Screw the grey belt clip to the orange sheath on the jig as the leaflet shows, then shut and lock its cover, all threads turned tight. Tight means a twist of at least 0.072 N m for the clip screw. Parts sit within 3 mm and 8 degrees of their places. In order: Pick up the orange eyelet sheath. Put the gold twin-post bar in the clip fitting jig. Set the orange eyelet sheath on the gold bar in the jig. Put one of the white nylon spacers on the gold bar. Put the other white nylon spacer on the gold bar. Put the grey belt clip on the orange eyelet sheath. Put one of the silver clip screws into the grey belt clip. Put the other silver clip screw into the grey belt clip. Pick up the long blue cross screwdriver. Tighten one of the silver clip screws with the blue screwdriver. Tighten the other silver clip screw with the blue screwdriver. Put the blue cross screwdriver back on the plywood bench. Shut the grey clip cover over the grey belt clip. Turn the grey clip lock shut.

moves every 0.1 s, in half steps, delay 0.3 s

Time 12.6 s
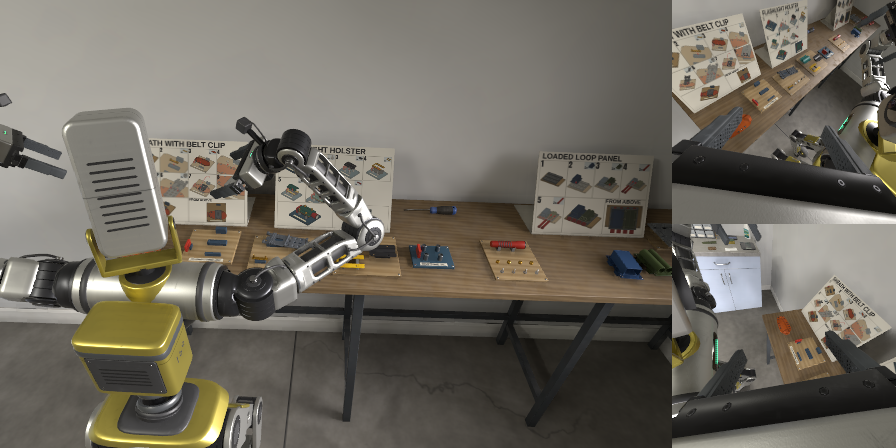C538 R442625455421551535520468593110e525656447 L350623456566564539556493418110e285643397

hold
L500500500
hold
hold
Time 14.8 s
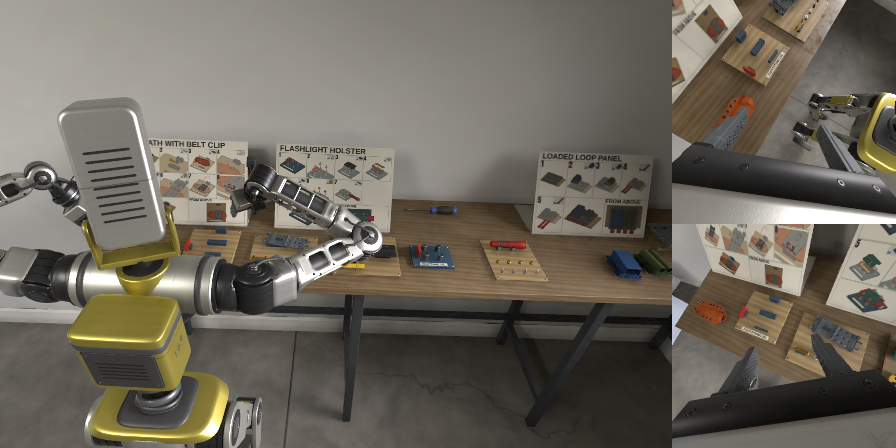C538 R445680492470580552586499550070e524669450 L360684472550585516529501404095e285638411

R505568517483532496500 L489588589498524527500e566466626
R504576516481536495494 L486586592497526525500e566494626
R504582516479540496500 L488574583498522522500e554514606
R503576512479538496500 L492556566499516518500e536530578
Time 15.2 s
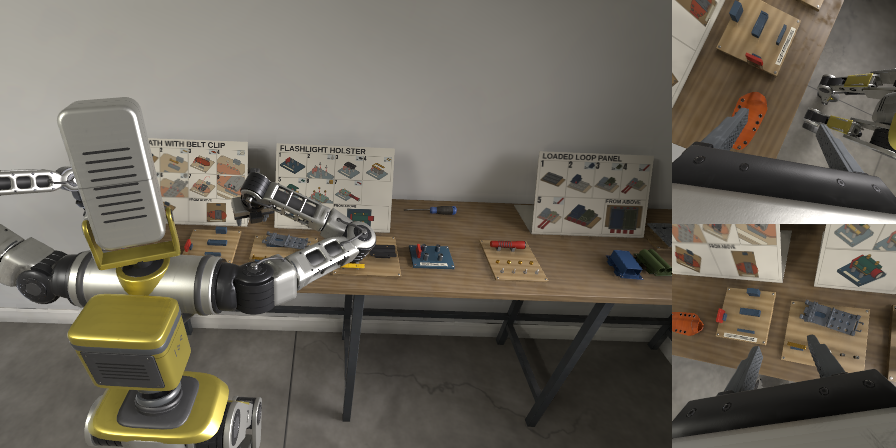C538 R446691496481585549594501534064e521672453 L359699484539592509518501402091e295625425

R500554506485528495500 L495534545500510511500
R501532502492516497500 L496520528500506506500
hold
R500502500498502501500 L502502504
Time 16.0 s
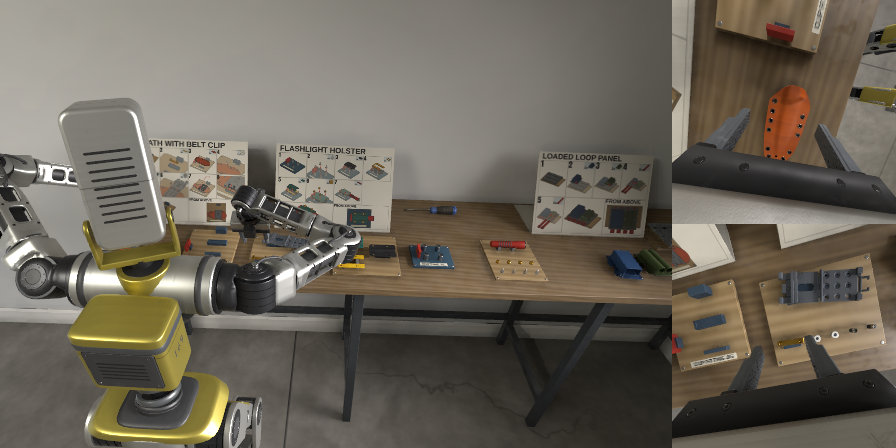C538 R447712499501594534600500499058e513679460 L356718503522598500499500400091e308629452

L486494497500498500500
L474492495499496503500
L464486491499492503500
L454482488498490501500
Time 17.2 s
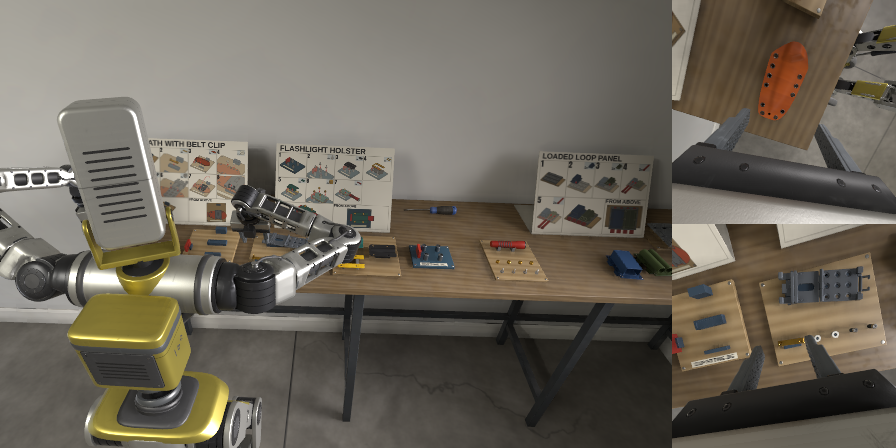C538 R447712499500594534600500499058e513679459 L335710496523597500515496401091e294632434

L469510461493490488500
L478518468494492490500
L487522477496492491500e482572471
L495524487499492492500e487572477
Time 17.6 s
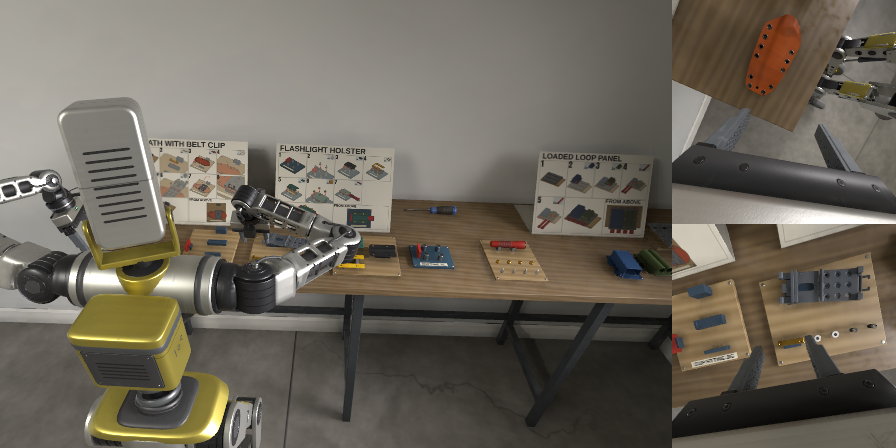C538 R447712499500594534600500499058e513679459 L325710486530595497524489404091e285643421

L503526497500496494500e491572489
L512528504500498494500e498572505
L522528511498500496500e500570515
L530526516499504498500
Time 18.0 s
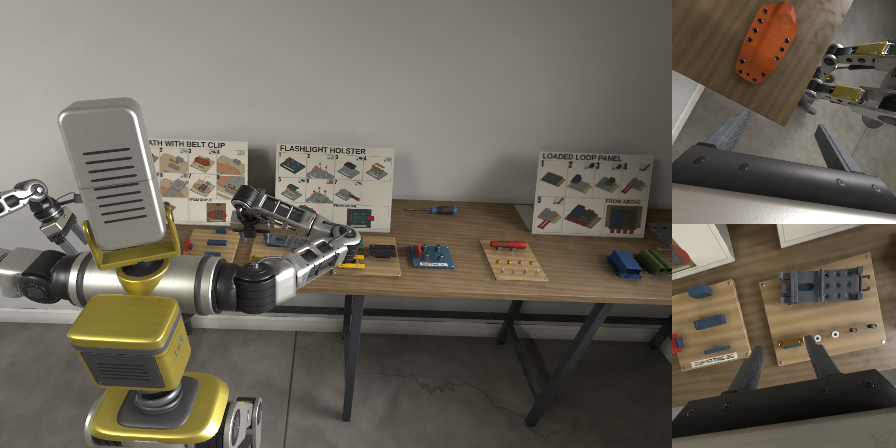C538 R447712499500594534600500499058e513679459 L322714481538592497529485406091e281658413

L542518524502508499500e511564539
L549518525502510499500e515556543
L550510527504512500500e520546548
L553506528503514503500e522538554
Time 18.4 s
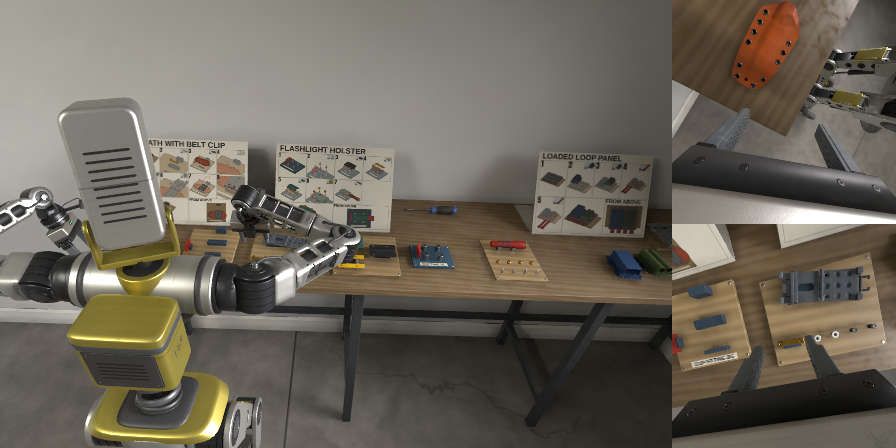C538 R447712499500594534600500499058e513679460 L327720483541591496527484405091e282676418

L553500530505514507500e523528557
L551494531506514509500e525522557
L548490528507514508500e527512556
L545488527508514510500e526504552
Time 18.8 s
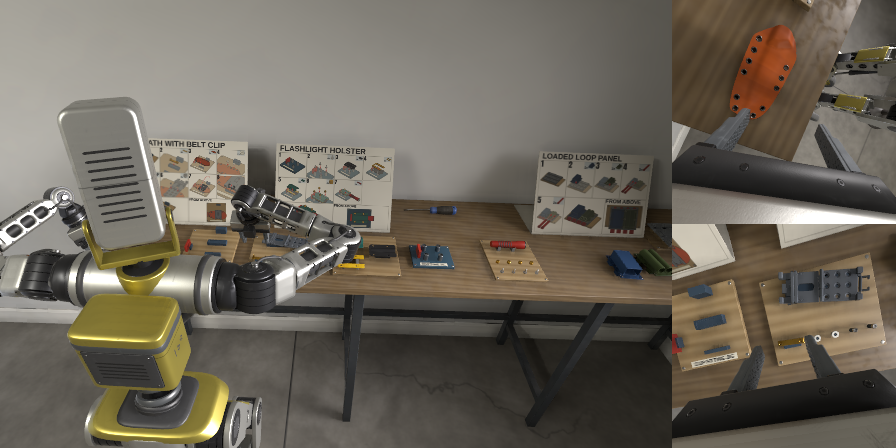C538 R447712499500594534600500499058e513679460 L336722488540592494520486403091e285683426

L543486526509512511500e525498550
L538486524507510512500e523494547
L532486520506510510500e520492537
L526486517506508509500e520492533
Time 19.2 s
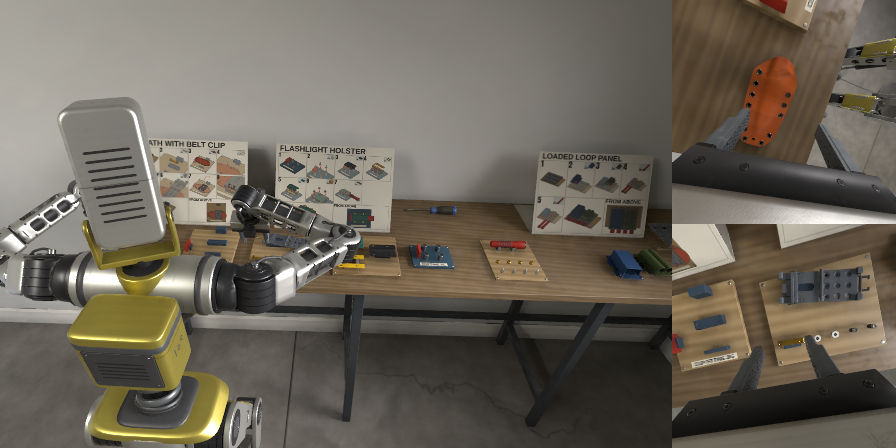C538 R447712499500594534600500499058e513679460 L348720495532595496509492401091e292686441

L522488513506506509500e518494527
L517490510505506507500e513494521
L512492508504504505500e508494514
L506496504
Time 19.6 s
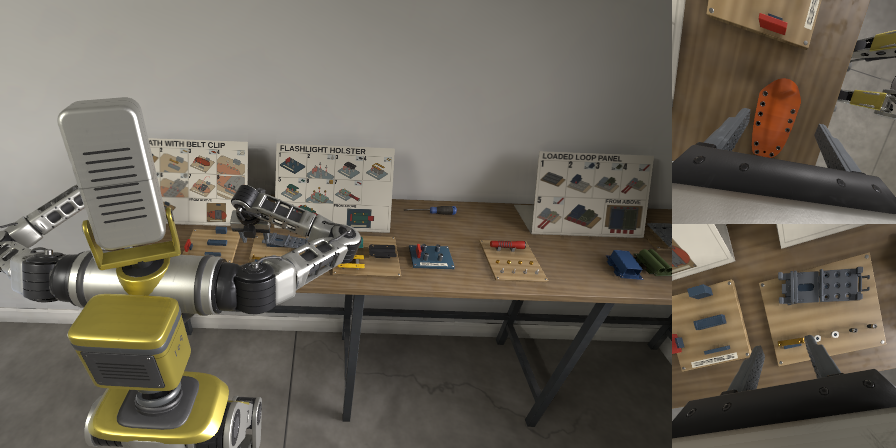C538 R447712499500594534600500499058e513679460 L354717499525597498503497400091e295684447

hold
hold
R500508500 L500510500
R503522501500504500500 L500524500502502499500
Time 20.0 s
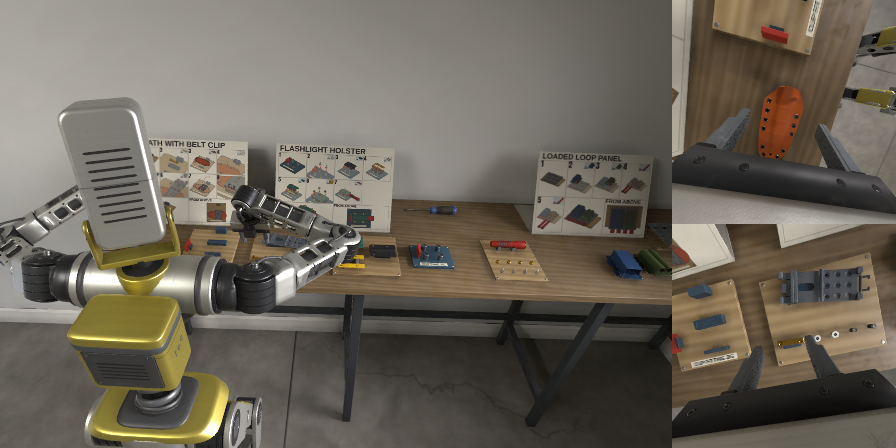C538 R447712499500594534600500499058e513679460 L357716501521598500501500400091e297683451

R508542499500506500500 L500546500
R510556498502508499500 L500560500
R508556499502508499500 L500564500
R504550498 L500556500
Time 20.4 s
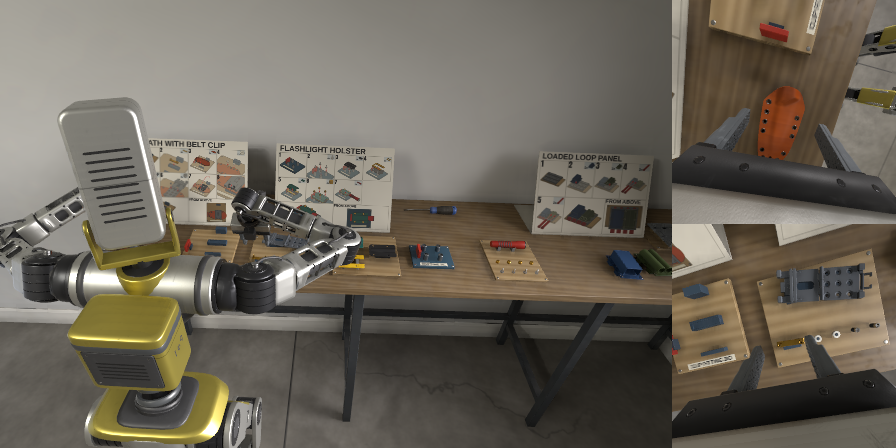C538 R448717499501594534600500497058e514682458 L357721501521598500500500400091e297685450

R502536499 L500540500
R500522500 L502524499
R500508500
L500502500
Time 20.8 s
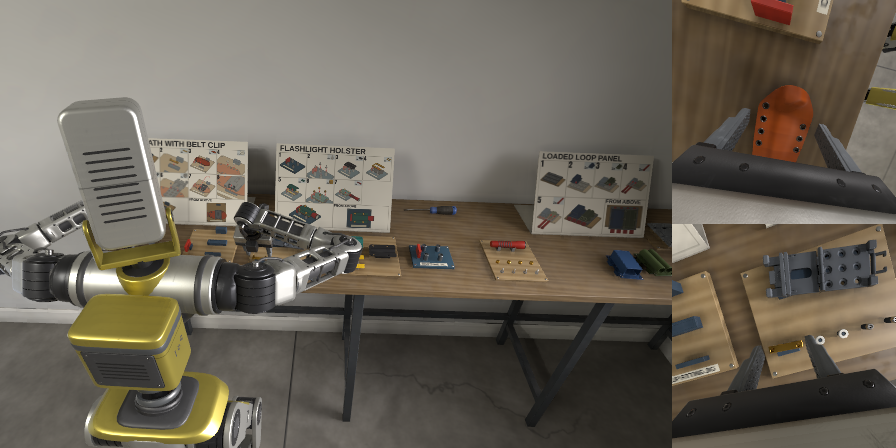C538 R449726499503594535600500493058e515685456 L357732501521598500500500400091e297688448

R500500500
R500500500500500500479 L500500500500500500475
hold
hold
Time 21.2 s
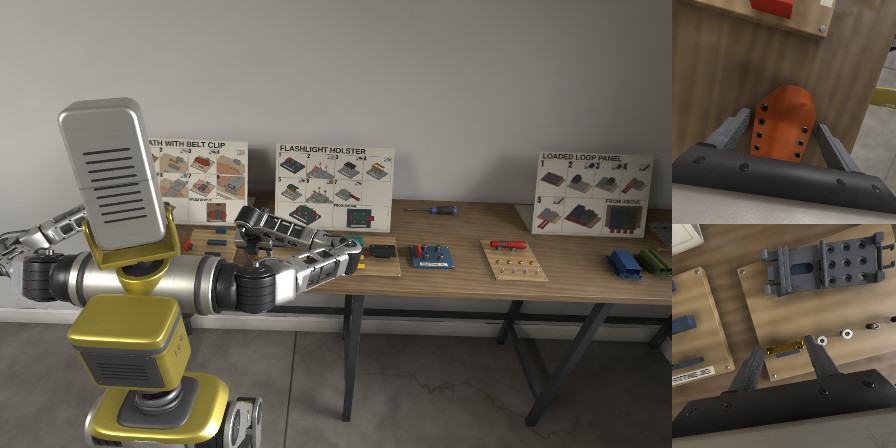C538 R449728499503594535600500493058e515687456 L357734501522598500500500400091e297689447

R500500500
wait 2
R500488500
R498476501
R491466504
R480462510
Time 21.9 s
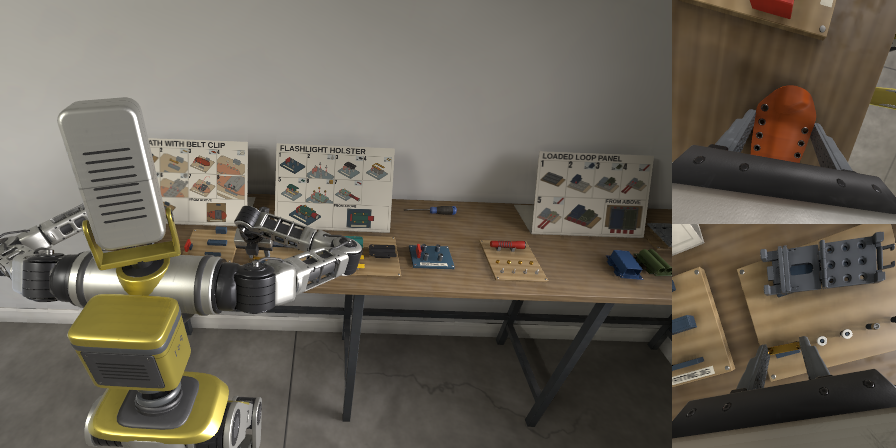C538 R449727499503594535600500493043e515686456 L357734501521598500500500400075e297689447

R451466524500498500500
R424472537500496500500
R410482545500494500500
R407492547
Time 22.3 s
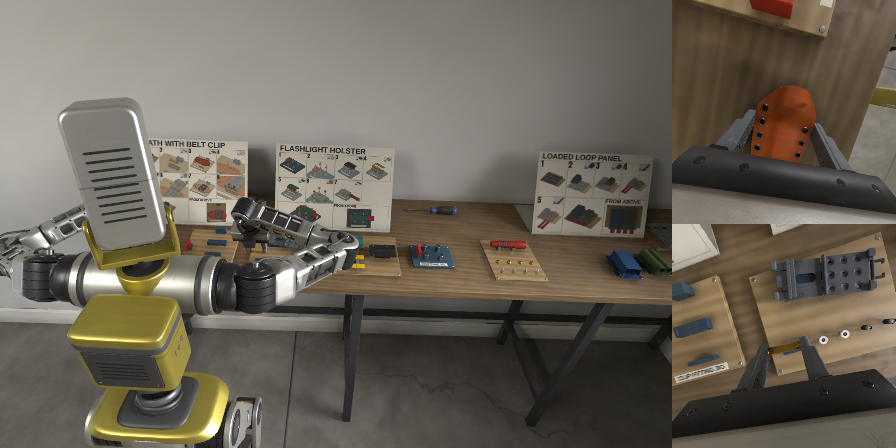C538 R446721500503594535600500493043e513684459 L357734501521598500500500400075e297689447

R407504547503496501500
R409514546502494499500
R416520543
R430524535501496502500
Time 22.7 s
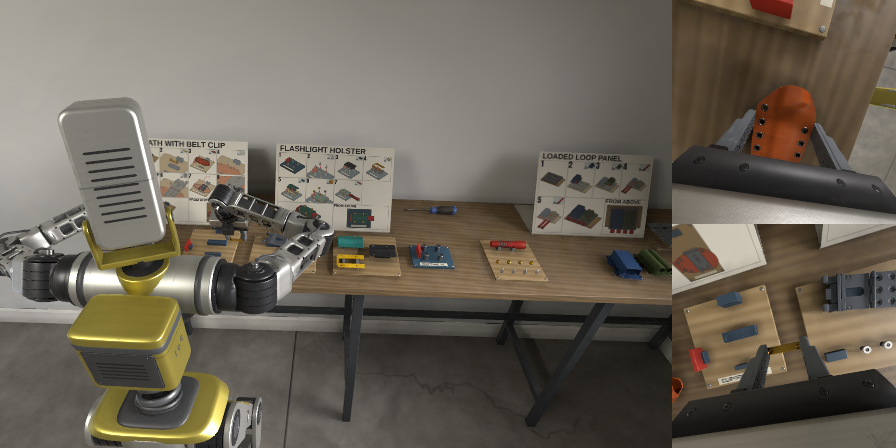C538 R427718510502594534600500496043e496683470 L357734501521598500500500400075e297689447

R457528522
R484528509
R498518501
hold
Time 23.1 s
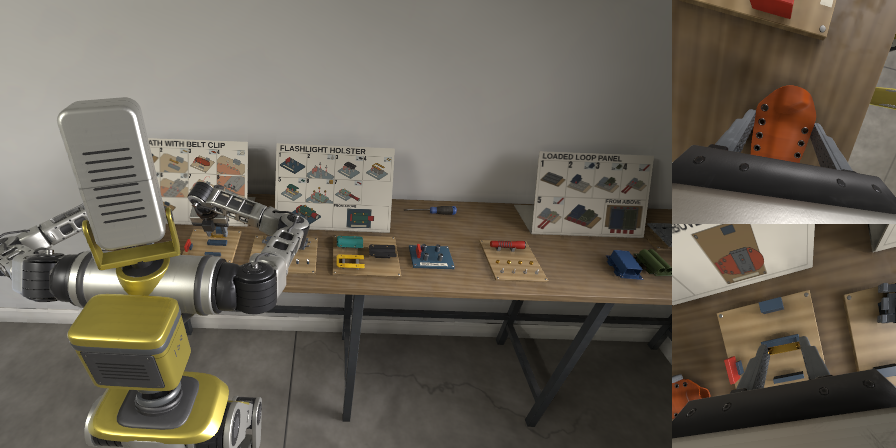C538 R410722518501594534600500500043e478683475 L357734501521598500500500400075e297689447

hold
hold
hold
R500500500500500500521
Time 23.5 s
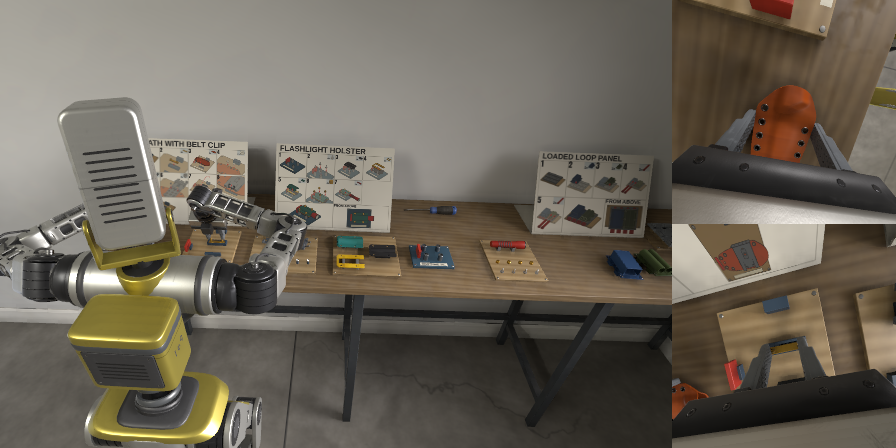C538 R410725518500594535600500500037e477685475 L357734501521598500500500400075e297689447

hold
hold
hold
hold
hold
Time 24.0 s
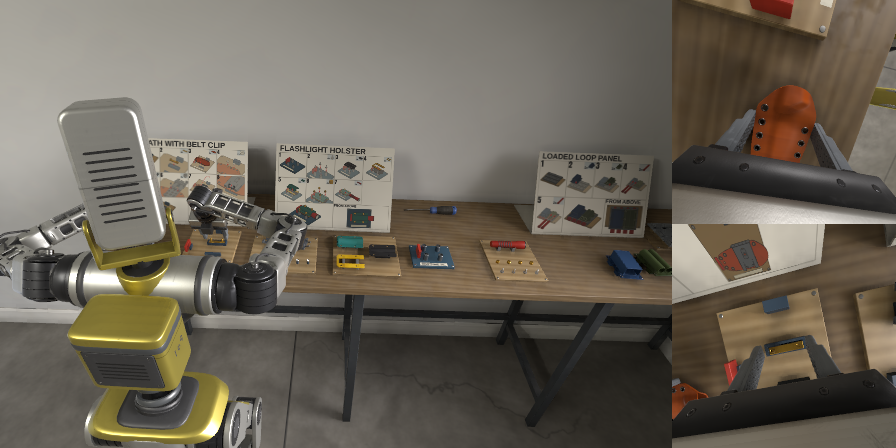C538 R410725518500594535600500500058e477685475 L357734501521598500500500400075e297689447

R500504500491500499500
R502508499481498501500
R502512499481498501500
R501514497485498500500
R499510498
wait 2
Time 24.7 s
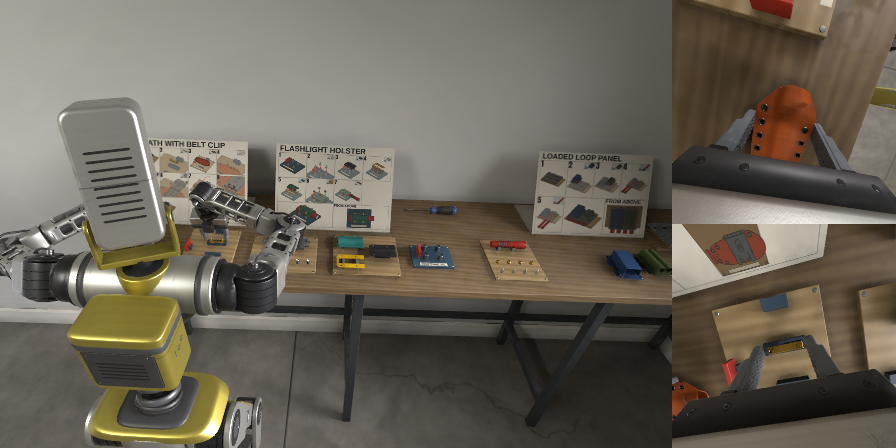C538 R410727518499597526600500501058e476685475 L357734501521598500500500400075e297689447

R500500500500500500479
hold
hold
hold
hold
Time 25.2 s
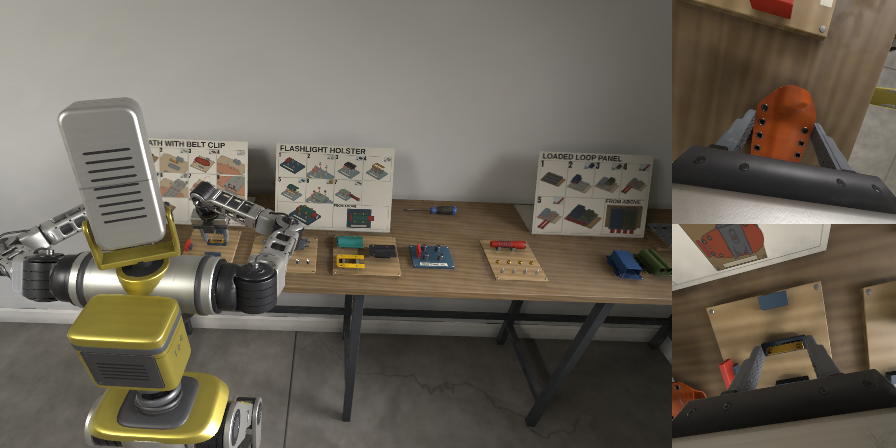C538 R410728518500598522600500501058e475685475 L357734501521598500500500400075e297689447

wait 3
R500494500506502500500
R500488500511502500500
R500486500517500500500
R500490500517500500500
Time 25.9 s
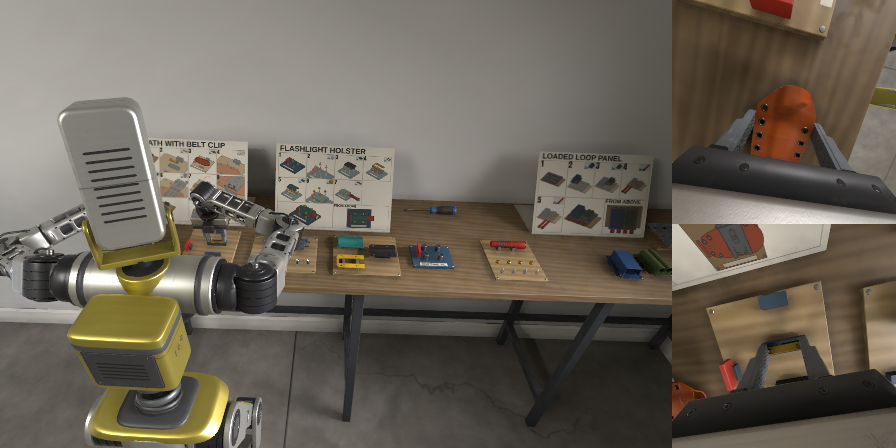C538 R410728518500597522600500501043e475685475 L357734501521598500500500400075e297689447

R500496500511500500500
R500500500504500500500
R500500500
hold
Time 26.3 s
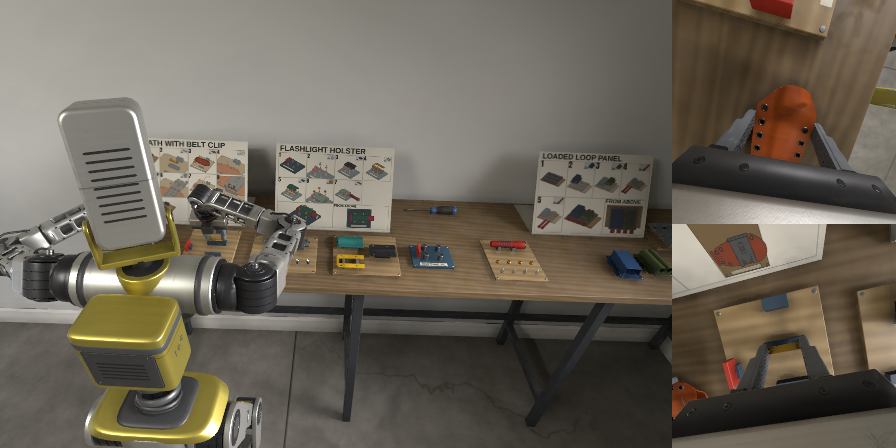C538 R410726518500595532600500500043e477685475 L357734501521598500500500400075e297689447

R500500500
R499506503
R499514503500502500500
R501514502
R500512500
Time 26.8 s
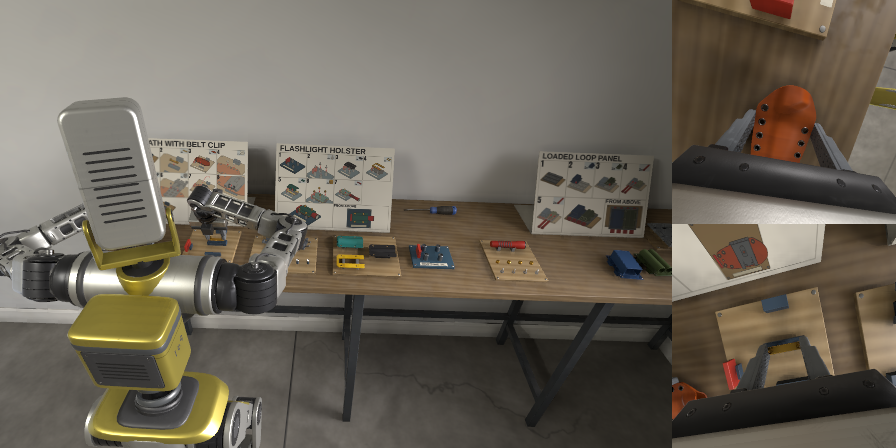C538 R410726518500594534600500500043e477685475 L357734501521598500500500400075e297689447

hold
hold
R500502500
R500498500
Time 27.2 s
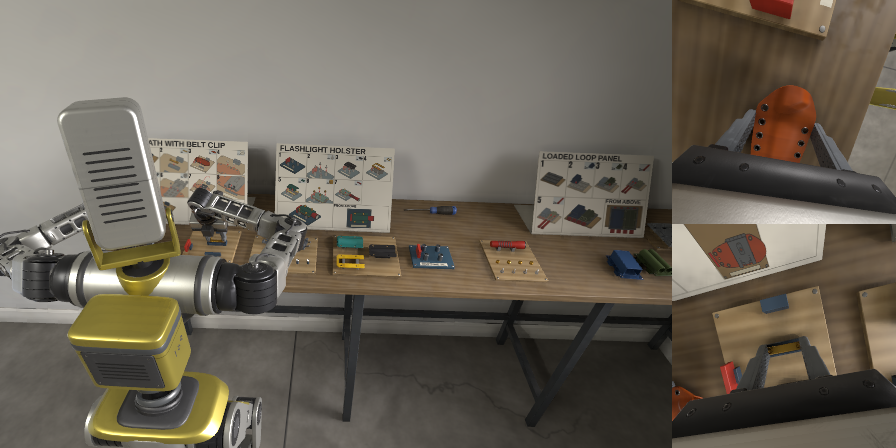C538 R410728518500594535600500499043e477686475 L357734501522598500500500400075e297689447

R502496499
R502498499
R500504500
R500508500
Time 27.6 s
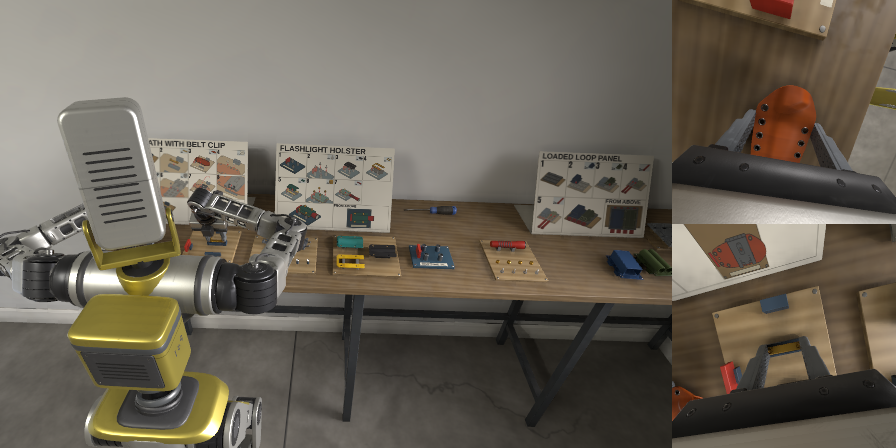C538 R410727518500594534600500499043e477685475 L357734501521598500500500400075e297689447

R500506500
hold
hold
R500502500
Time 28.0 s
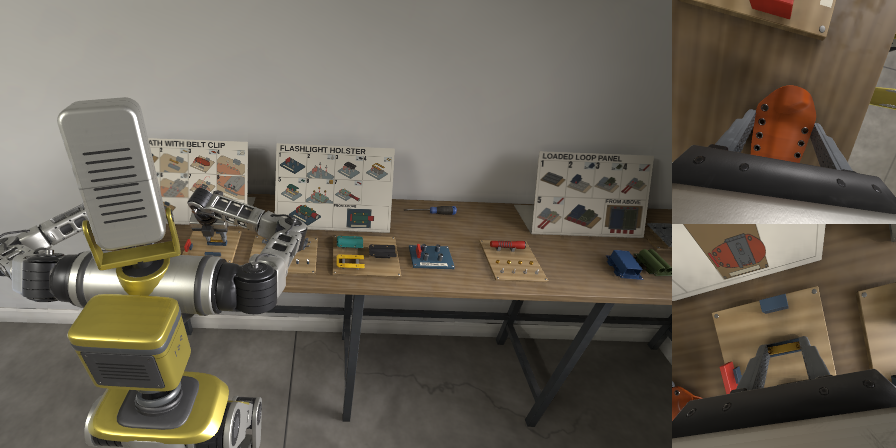C538 R410728518500594535600500499043e477686475 L357734501522598500500500400075e297689447

R500498500
R501496497
R501498497
R502504499
R500508500
R500506500
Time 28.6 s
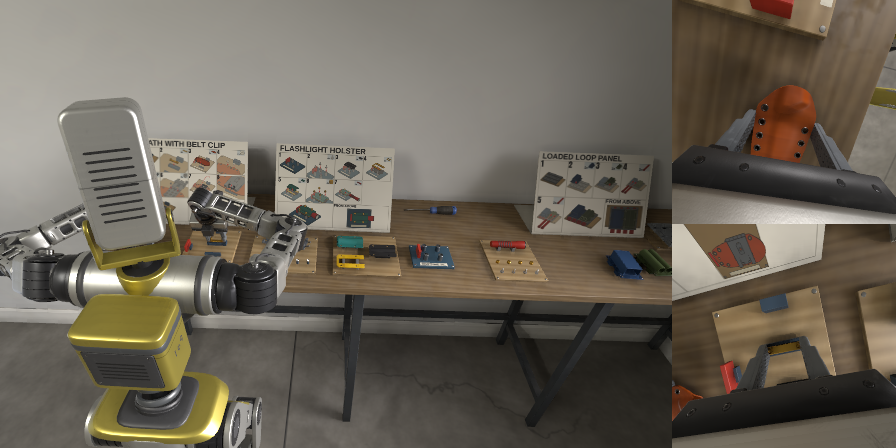C538 R410727518500594534600500499043e477685475 L357734501521598500500500400075e297689447

R500506500
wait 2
R500502500
R500498500
R498496501
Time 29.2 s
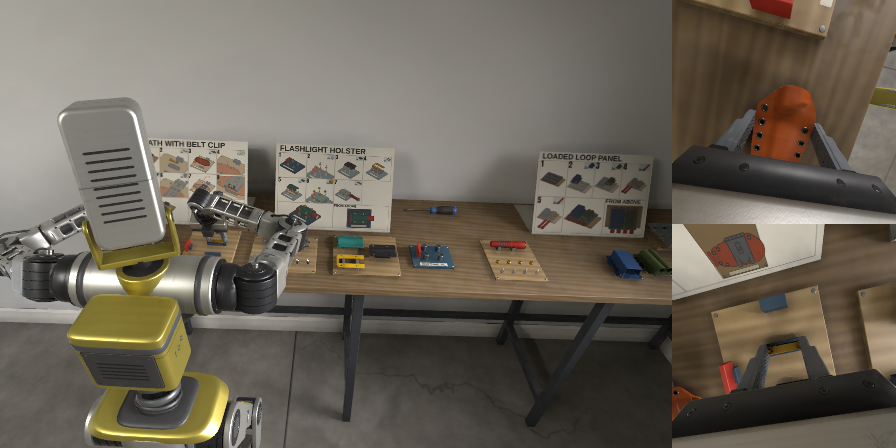C538 R410728518501594535600500499043e477686475 L357734501521598500500500400075e297689447

R499498503
R499504503
R498508501
hold
R500506500
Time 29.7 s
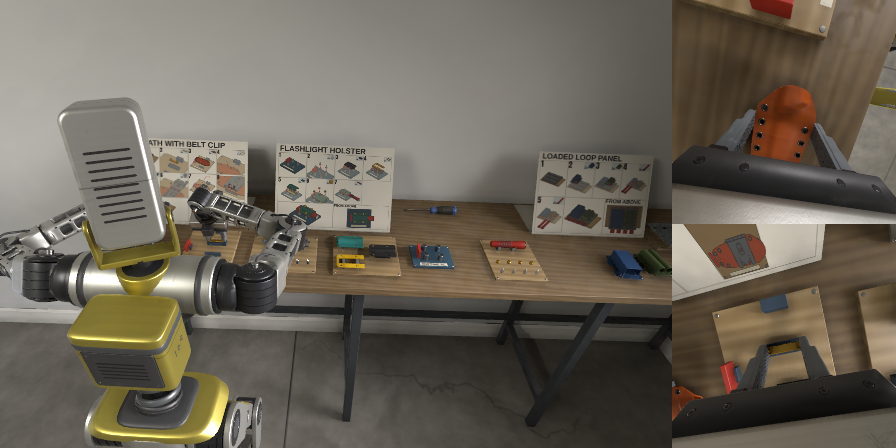C538 R410727518500594534600500499043e477685475 L357734501521598500500500400075e297689447

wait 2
R500502500
R499498498
hold
R499498498
R499502498
R500508500
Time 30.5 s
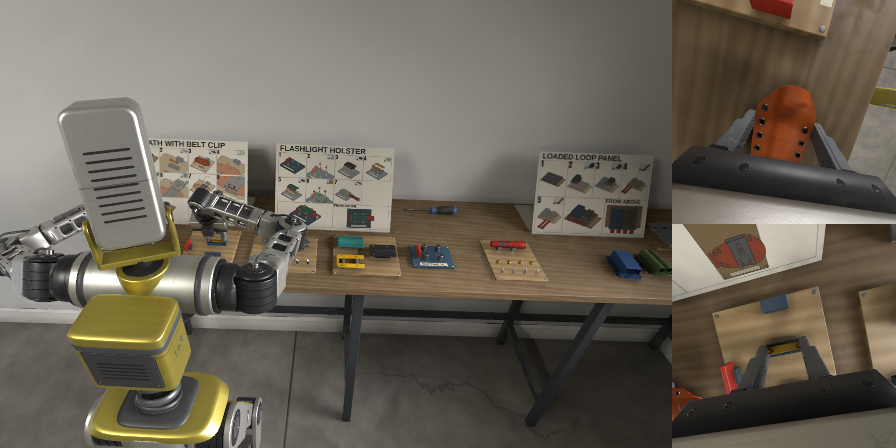C538 R410727518500594534600500499043e477685475 L357734501521598500500500400075e297689447

hold
hold
hold
R502502499
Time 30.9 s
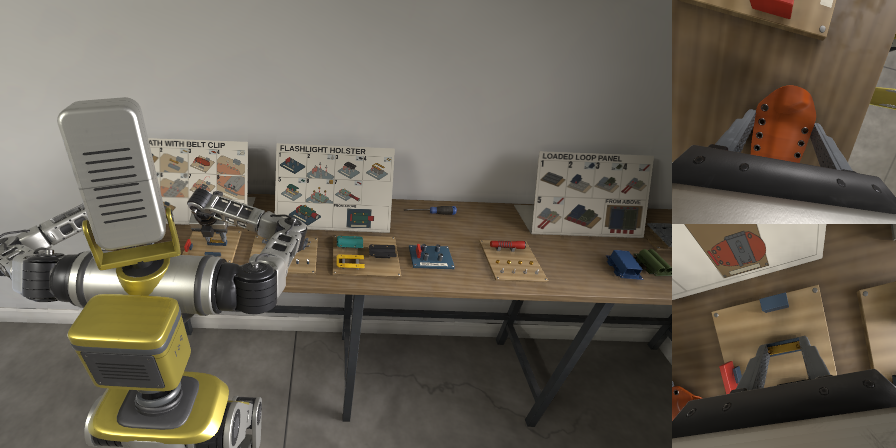C538 R410728518500594534600500499043e477686475 L357734501521598500500500400075e297689447

R502500499500500500511
hold
R500500500
hold
R500498500 L500498500
R500488500 L500488500
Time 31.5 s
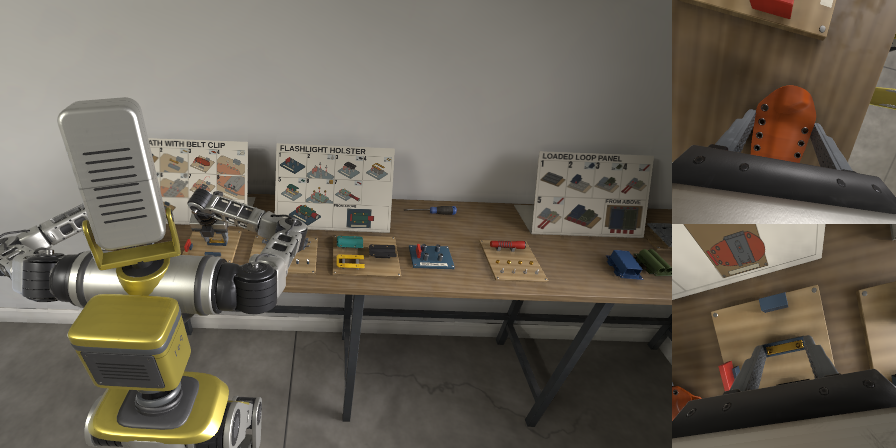C538 R410728518500594534600500499054e477686475 L357734501521598500500500400075e297689447

R500476500 L504476500
R507466497 L523464504
R519462492 L546458507501500502500
R551468482497500499500 L572458512
R579480470496500500500 L590462513499500503500
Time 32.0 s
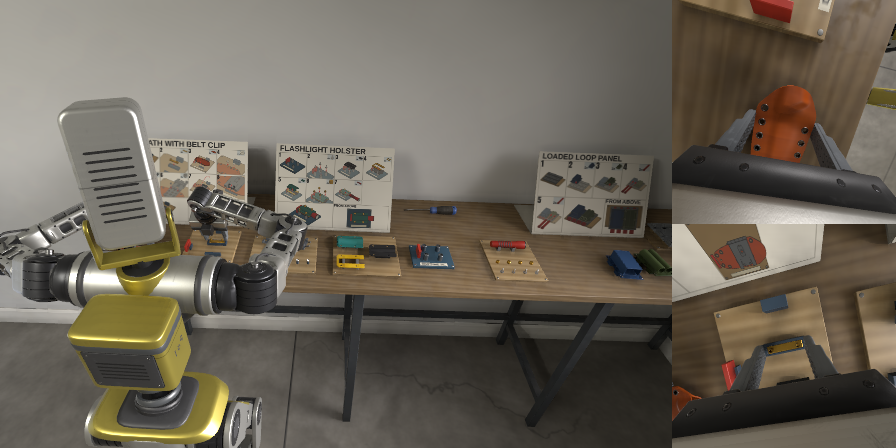C538 R410725518500594534600500499054e477685475 L357731501522598500500500400075e297689448

R593486464494500500500 L598466514500500504500
R595488463494500500492 L601472515
R596492461494500500500 L604482516501500502500
R596500461496500500489 L604492516501500502500
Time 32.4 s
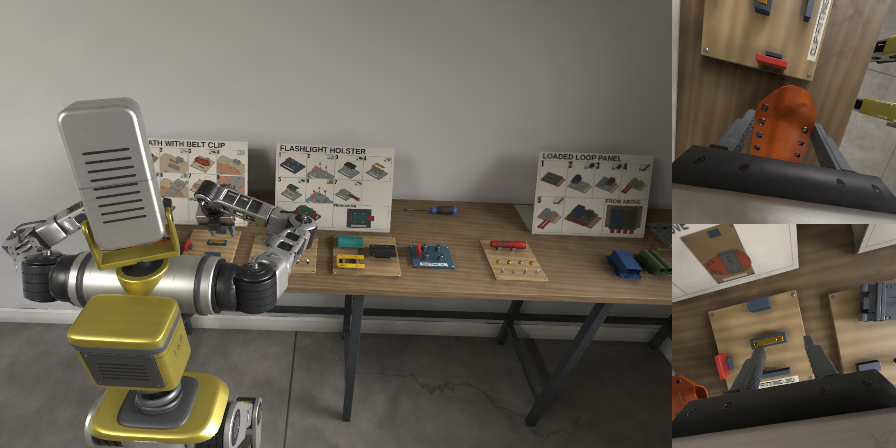C538 R422719513500594533600500500054e491682472 L373722503520598500500500400075e310688462

R597506463496500500500 L604502516501500502500
R595510463493500499490 L601512515501500502500
R591514463 L594516514501500502500
R580518468496500500500 L581520513501500502500
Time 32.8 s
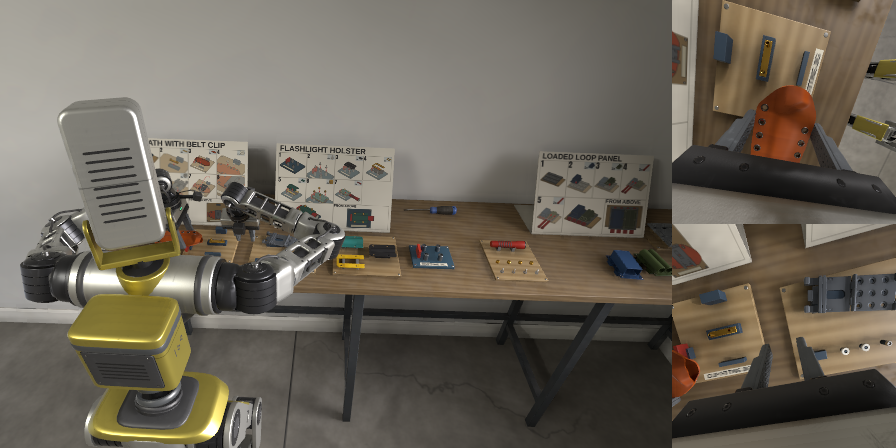C538 R443717505500595530600500500035e510682461 L395719507518598500500500400075e329687473

R550524480 L549524508
R521526494 L519526503
R504518498 L503518501
hold
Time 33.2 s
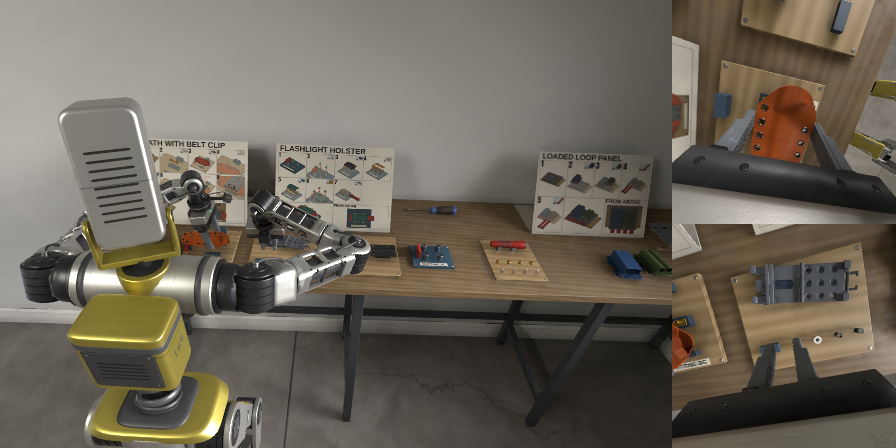C538 R461720498500596527600500500025e523682449 L414722510516599500500500400075e344687477

hold
hold
R500508500 L498506501
R501518502 L498512501501500502500
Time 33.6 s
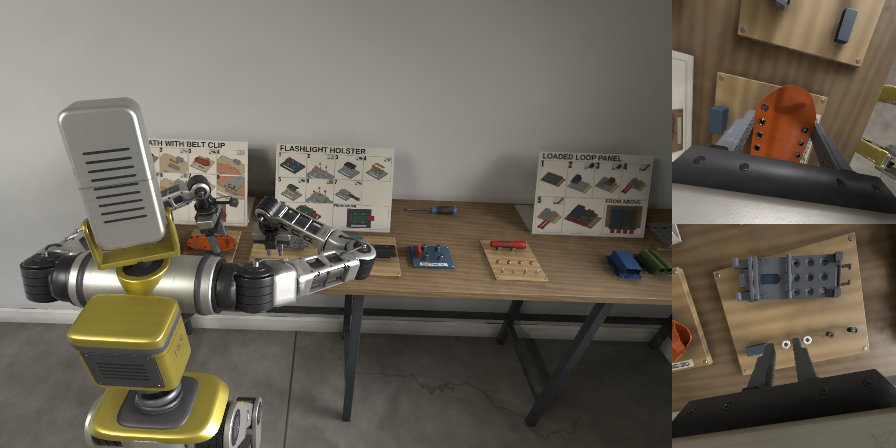C538 R462723498500596526600500500025e523683448 L415725510516599500500500400075e344688477

R503524501 L500512500
R500524500 L502510499
R500522500
R500518500 L499506498
